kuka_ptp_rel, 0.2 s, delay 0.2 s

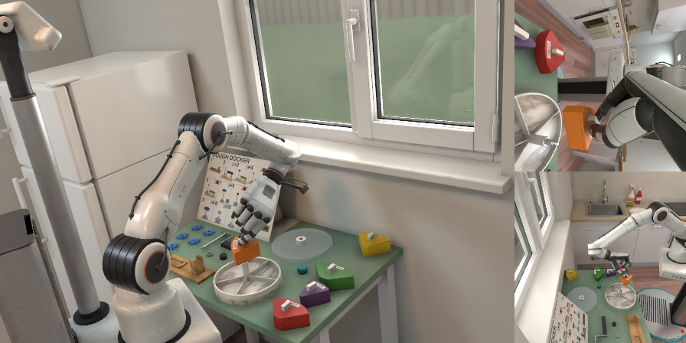R joints -30 49 75 -49 145 76, 419 283 206, -61 29 -73, -48 -88 5, 0, tips 21 49 176, 24 78 178, 9 64 89, -14 61 79, -31 59 72. Torso joints 574. Base. Camera -69 -1045 957, 37 86 -36, 88 -44 -15

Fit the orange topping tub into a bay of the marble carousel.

PTP_REL {A1 -3.93, A2 -0.02, A3 -0.08, A4 -4.75, A5 0.47, A6 -4.29}
GRIP(0.0)
